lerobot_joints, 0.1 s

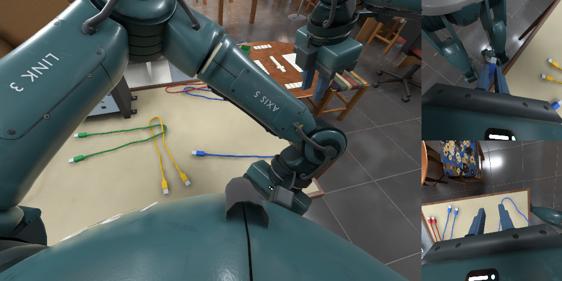R joints 108 33 -96 99 -86 101 -53, 475 -168 212, 11 -23 -97, -90 -44 1, 30. L joints 105 -15 -116 95 -45 80 51, 207 -48 72, -44 38 -81, 66 76 0, 13. Torso joints 342. Base. Head 8 52. Camera 104 11 463, 61 9 -79, 14 -99 0
{"right_j1.pos": 107.8, "right_j2.pos": 33.4, "right_j3.pos": -95.7, "right_j4.pos": 98.8, "right_j5.pos": -86.3, "right_j6.pos": 101.3, "right_j7.pos": -52.6, "right_grip.pos": 27, "left_j1.pos": 105.2, "left_j2.pos": -14.6, "left_j3.pos": -115.6, "left_j4.pos": 95.2, "left_j5.pos": -44.6, "left_j6.pos": 80.3, "left_j7.pos": 50.7, "left_grip.pos": 12, "t1.pos": 342.3, "forward.pos": 0.0, "left.pos": 0.0, "turn_left.pos": 0.0, "pan.pos": 8.0, "tilt.pos": 52.0}

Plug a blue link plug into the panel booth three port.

{"right_j1.pos": 107.8, "right_j2.pos": 28.4, "right_j3.pos": -98.5, "right_j4.pos": 95.6, "right_j5.pos": -83.1, "right_j6.pos": 102.1, "right_j7.pos": -33.8, "right_grip.pos": 27, "left_j1.pos": 105.5, "left_j2.pos": -16.5, "left_j3.pos": -114.5, "left_j4.pos": 97.1, "left_j5.pos": -43.9, "left_j6.pos": 78.1, "left_j7.pos": 54.3, "left_grip.pos": 0, "t1.pos": 342.5, "forward.pos": 0.0, "left.pos": 0.0, "turn_left.pos": 0.0, "pan.pos": 8.0, "tilt.pos": 52.0}
